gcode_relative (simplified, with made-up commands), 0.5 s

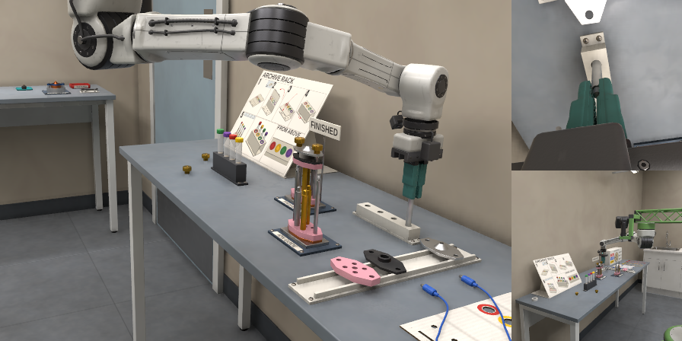R 895 -279 936, 0 0 -100, -100 -7 0, 7. Base. Camera 156 -1127 1277, 39 88 -27, 92 -40 3

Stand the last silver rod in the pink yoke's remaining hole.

G91 G1 X-38.6 Y15.3 Z47.8 A0.0 B0.0 C0.0 S0.0
